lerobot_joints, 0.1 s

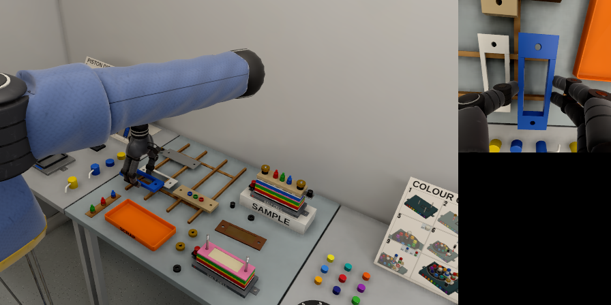R joints 85 13 -112 98 -68 -7 -6, 660 65 67, -3 0 -100, -100 -1 3, 50, tips 0 -36 176, 15 36 178, -15 36 178. Torso joints 905. Base. Camera -131 -750 948, 72 41 -56, 54 -84 7
{"j1.pos": 84.6, "j2.pos": 12.7, "j3.pos": -112.2, "j4.pos": 97.7, "j5.pos": -67.6, "j6.pos": -7.1, "j7.pos": -6.0, "grip.pos": 33, "thumb_x.pos": 0.0, "thumb_y.pos": -36.3, "thumb_z.pos": 176.3, "index_x.pos": 15.2, "index_y.pos": 36.4, "index_z.pos": 177.6, "middle_x.pos": -15.2, "middle_y.pos": 36.3, "middle_z.pos": 177.8, "t1.pos": 904.9, "forward.pos": 0.0, "left.pos": 0.0, "turn_left.pos": 0.0}

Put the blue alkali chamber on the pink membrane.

{"j1.pos": 85.6, "j2.pos": 14.0, "j3.pos": -111.7, "j4.pos": 99.7, "j5.pos": -68.4, "j6.pos": -6.8, "j7.pos": -5.4, "grip.pos": 23, "thumb_x.pos": 0.0, "thumb_y.pos": -17.1, "thumb_z.pos": 170.7, "index_x.pos": 15.2, "index_y.pos": 20.7, "index_z.pos": 173.9, "middle_x.pos": -15.2, "middle_y.pos": 21.3, "middle_z.pos": 174.3, "t1.pos": 905.0, "forward.pos": 0.0, "left.pos": 0.0, "turn_left.pos": 0.0}
